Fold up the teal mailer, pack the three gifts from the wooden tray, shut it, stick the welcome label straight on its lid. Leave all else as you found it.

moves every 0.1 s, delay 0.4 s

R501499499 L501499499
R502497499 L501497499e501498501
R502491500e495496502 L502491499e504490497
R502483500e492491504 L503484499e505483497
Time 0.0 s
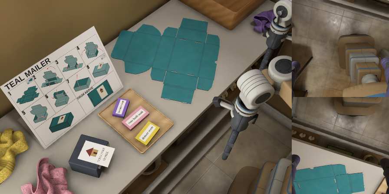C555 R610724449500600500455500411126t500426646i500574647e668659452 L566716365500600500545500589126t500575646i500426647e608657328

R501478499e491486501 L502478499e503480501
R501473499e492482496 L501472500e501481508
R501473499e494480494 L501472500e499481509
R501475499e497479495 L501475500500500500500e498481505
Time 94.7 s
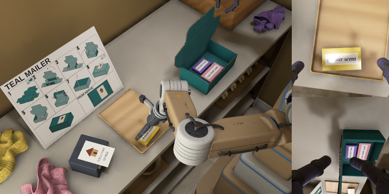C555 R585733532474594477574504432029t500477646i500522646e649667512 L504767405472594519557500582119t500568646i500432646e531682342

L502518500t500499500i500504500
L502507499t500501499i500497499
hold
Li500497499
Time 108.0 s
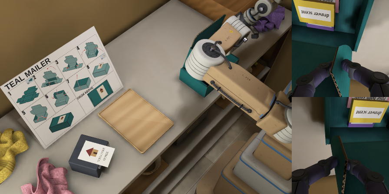C555 R584750506450584521436480426000t500489645i500503644e659680524 L555751474471584546437519425000t500509645i500494646e543675403

R506507493505500506500 L509506495505501506500e505501507
R508509492506499508500 L510508494507501507500e506501508
R507511492506498510500 L509509494508502508500
R506512494506498511500 L506511496508502509500
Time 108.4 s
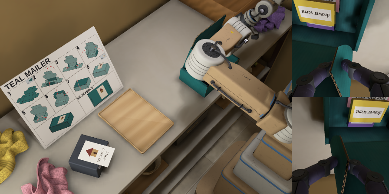C555 R584750506449583521437480425000t500489645i500503644e659680524 L555751474470583547437520425000t500509645i500494646e543675403

R506514497506497512500 L503512497508502508500
R504514501505497512500 L498511498507503507500
R504513503504496511500t500512495i500483491 L495509499505503506500
R503512502503495509500 L494507499504503505500t500487494i500521489
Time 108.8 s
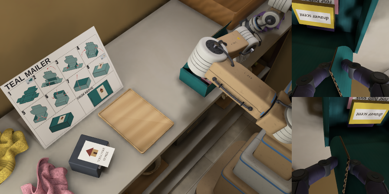C555 R587753504439575527439479423000t500489645i500504644e659683525 L558754471463575555434520428000t500509645i500494646e546676407

R503510502503496507500 L495505499503503505500
R502507503503496507500e537524509 L495504498504504505500t500489495i500518491
R501505505504495506500e531520506 L495505498503504504500t500494497i500511494
R500505508505494505500t500509496i500480489e519511503 L495505500501504504500
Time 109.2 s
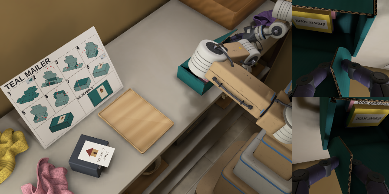C555 R588758504426561529447474419000t500491644i500505645e666695529 L557759471458565563430521432000t500508645i500494646e547682410

R499504508504495504500 L496503501500504503500
Li500511495
hold
hold
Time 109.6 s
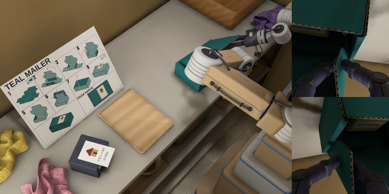C555 R589761505419552528454473416000t500492644i500506646e681705533 L554762471457559568425519437000t500508645i500494646e544686407

hold
R500502500
R500502500502499500500 Lt500497499i500506498
R500502499503500501500 L501498499t500499500i500501500
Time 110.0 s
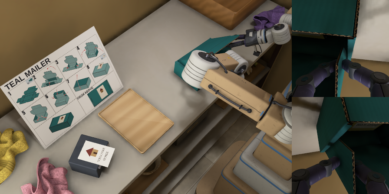C555 R589762507417549526458474413000t500492644i500506646e683706534 L553763472458558570423517439000t500509645i500494646e542687404

R500502499504500502500 L504499494500502501500t500502500i500498500
R500502499505500502500 L508500485499507501500t500504500i500496500
R500502499506501502500e495521493 L513498477496507499500t500507499i500491499
R499502499506501503500 L515492474492503495500t500507500i500492500
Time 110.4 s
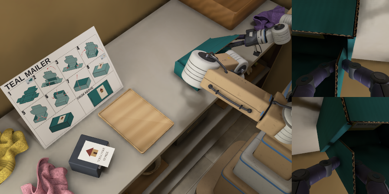C555 R589762507416548526458475413000t500492644i500506646e683706534 L553763472458558570422517439000t500509645i500494646e542687404

R500502499507501504500e493525490 L507485474488499492500t500503500
R500502499507502504500 L491477473484495492500
R500502500507502503500e494524488 L493469479485499497500t500499500
R500501500506501503500t500508497i500479488 L512460491489508505500
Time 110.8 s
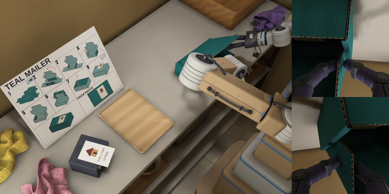C555 R589762507415544530458478412000t500491644i500506646e682712532 L556763466463560571418515444008t500514646i500490646e540685401

R501501500505501502500 L526454500492515510500e526453506
L530452504494518512500e531452503
L529459508495521515500e531457501
L530469513495527519500e525471504
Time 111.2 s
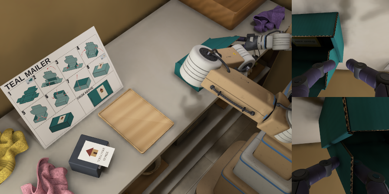C555 R589762507414538535457483412000t500491644i500506645e679722528 L555755456468575558420511441016t500517646i500484646e540671395

L528481516496532521500e514489505
L525489519498535522500e504501506
L523494520499535523500e494512507
L522496520499535523500e487519505
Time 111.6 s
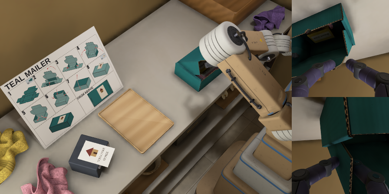C555 R589763507414535537456485411000t500491644i500505645e678725526 L567736457469574559407491464016t500517646i500484646e552650397

L522496519498535522500
R500499500 L522496520498535522500
L518499520499529518500
L511504518500518511500
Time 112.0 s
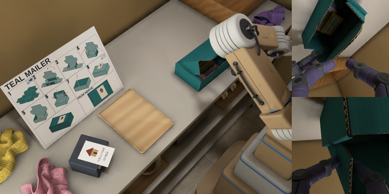C555 R589763507414535537456485411000t500491644i500505645e678725526 L578730466478568570410458513016t500517646i500484646e556649400

L504506511501509505500
L502503504
hold
L501498498500500500500
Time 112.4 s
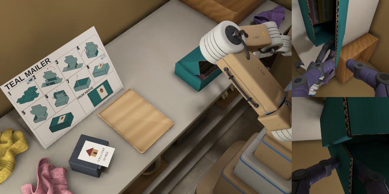C555 R589763507414535537456485411000t500491644i500505645e678726526 L588730476493566575443436551016t500517646i500484646e551657401

hold
hold
hold
L502502500500499500500t500496500i500504500
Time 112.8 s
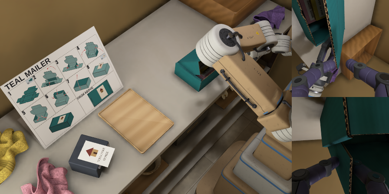C555 R589763507414535537456485411000t500491644i500505645e678726526 L589731479496565576450433555016t500517646i500484646e549660402

Ri500478487 L504505501
L507507502500498500500t500496500i500504500
L507508502t500496500i500505500
L505507503500498500500t500496500
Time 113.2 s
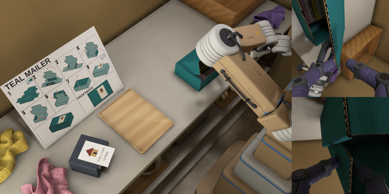C555 R589763507414535537456486411000t500491644i500505645e678726526 L589731479496565575450433555016t500517646i500484646e549660402

L501506505t500496500i500505500
L500504504t500496500i500505500
L500503502t500496500
L502505498t500498499i500504498
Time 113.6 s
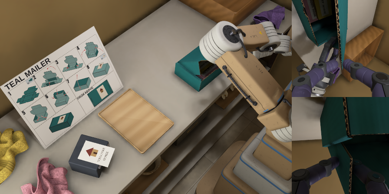C555 R589763507414535537456486411000t500491644i500505645e678726526 L591735480494566575449433554005t500511646i500490647e552662407

L504508496t500497498i500507496
L505510495
L505511494
L504513494i500504498
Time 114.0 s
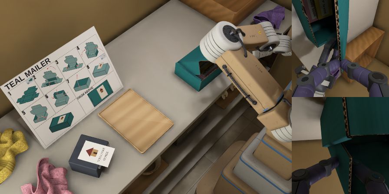C555 R589763507414535537456486411000t500491645i500505645e678726526 L591737482493566575448433554000t500507646i500493647e553664409

L503514495
L502514496
L501515497e498511504
Re503501500 L499514498
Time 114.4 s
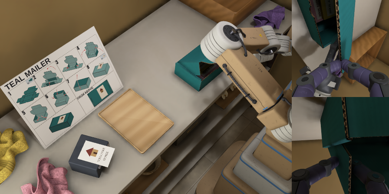C555 R589763508414535537456486411000t500490645i500505645e678726526 L593741480493565575449433554000t500507645i500496645e554666411

L498512498i500503499
L499508498i500504498
hold
hold
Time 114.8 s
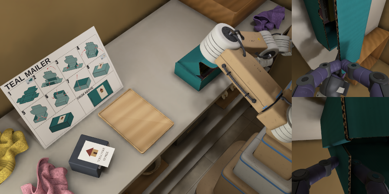C555 R588763508414535537456486411000t500490645i500505645e678725525 L594747480493565575449433554000t500507645i500496645e555670413

hold
Rt500504498i500489494
Rt500499500i500499500
Rt500498500i500502500
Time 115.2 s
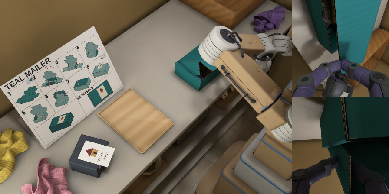C555 R588763508414535537456486411000t500490645i500505645e679726525 L594750480494565575449433554000t500507645i500496645e554673414

Rt500496500i500504500
Rt500493500i500509499
Ri500510500
Rt500498501i500507501
L500499499
R503500496499499500500
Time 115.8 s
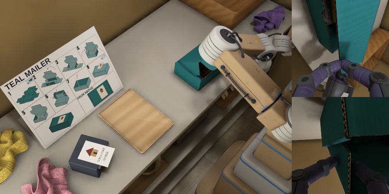C555 R589763508414535537456486411006t500486645i500508646e679726525 L594750479494565575449433554000t500507645i500496644e554673414

R506502493498497501500
R510505490496495502500e519502503
R514507488494494502500e525502504
R519504486494491503500e531496508
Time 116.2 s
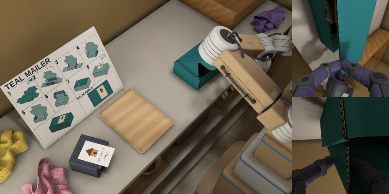C555 R589763508414535537456486411017t500483646i500517646e679726525 L593750479493566575449433554000t500507645i500497644e554673414

R523499486494486504500e541486512
R528494495492485502500e552471515
R530491511489487498500e557454515
R518487522487489492500
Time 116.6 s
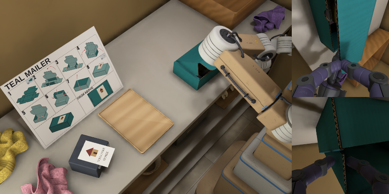C555 R593766503411535528463479409017t500483646i500517647e686727526 L593750479493566575449433554000t500507645i500497644e554673414

R498481526488490484500
R484477530489491479500
R472477533490491476500
R459479532489491473500
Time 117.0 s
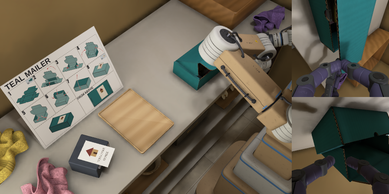C555 R605763504407537506481466408017t500483646i500517647e707716532 L593750480493566575449433554000t500507645i500497644e554673414

R449485524489492474500
R443494513491493478500e409479482
R442504498494495485500e414493474
R447514482497497492500
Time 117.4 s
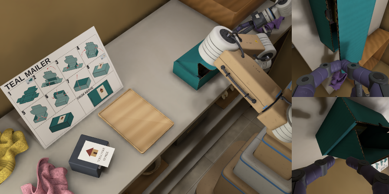C555 R596756517423561485482456412017t500483646i500517647e704692536 L593750480493566575449433554000t500506645i500497644e554673414

R458518476499499496500
R471515479
R484509487
hold
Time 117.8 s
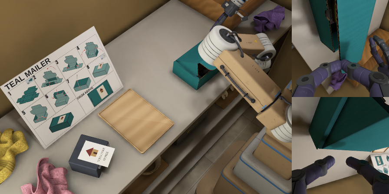C555 R573757520444577469477450416017t500483646i500517647e669683530 L593750480493566575449433554000t500506645i500497644e554673414

R500500498501500501500
hold
hold
hold
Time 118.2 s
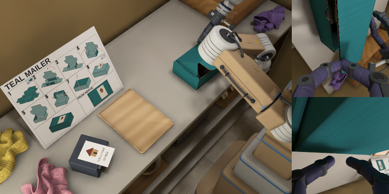C555 R562763513447578468476450417017t500483646i500517647e653688521 L593750480493566575449433554000t500506645i500497644e554673414

R501498499
R500498499
hold
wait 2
R500502500501499501500
